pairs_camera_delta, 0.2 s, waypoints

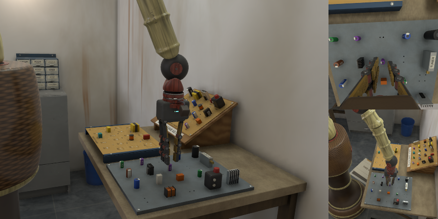R 20 146 960, -4 97 23, 91 -6 41, 24. Camera 412, 4 -97 -23

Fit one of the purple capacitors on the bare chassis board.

position x=-1 y=+1 z=+1
